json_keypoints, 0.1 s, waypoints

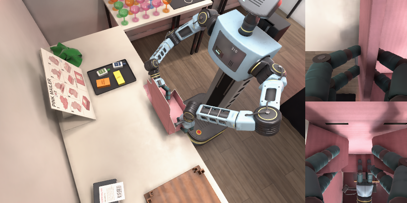R 468 -48 877, 9 81 -58, -99 10 -1, 48, tips 19 -32 131, 19 32 131, -19 32 131, -19 -39 131. L 457 168 870, 0 0 -100, -9 -100 0, 3, tips 19 21 128, 19 1 125, -19 1 125, -19 20 128. Base. Camera 836 417 1886, -26 -42 -87, -86 50 2
{"right": {"points": [457.8, -144.9, 945.7, 502.2, -50.9, 876.9, 434.7, -44.1, 876.1], "thumb": [18.8, -32.5, 130.8], "index": [18.6, 31.6, 131.4], "middle": [-18.6, 32.3, 130.9], "ring": [-18.6, -39.1, 131.4]}, "left": {"points": [457.3, 167.8, 990.0, 455.9, 156.3, 870.0, 457.9, 179.7, 870.0], "thumb": [18.6, 20.9, 127.9], "index": [18.6, 1.2, 125.4], "middle": [-18.6, 1.0, 125.4], "ring": [-18.6, 20.2, 128.5]}, "base": [0.0, 0.0, 0.000]}

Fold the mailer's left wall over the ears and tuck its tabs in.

{"right": {"points": [458.6, -144.6, 943.5, 502.9, -50.3, 874.5, 433.6, -43.3, 874.7], "thumb": [18.6, -34.6, 131.2], "index": [18.6, 31.2, 131.4], "middle": [-18.6, 31.7, 130.9], "ring": [-18.6, -33.6, 130.5]}, "left": {"points": [457.4, 168.2, 990.6, 456.2, 157.2, 870.7, 457.9, 177.1, 870.5], "thumb": [18.6, 11.8, 124.9], "index": [18.6, 17.2, 114.6], "middle": [-18.6, 16.9, 114.5], "ring": [-18.6, -1.8, 118.5]}}
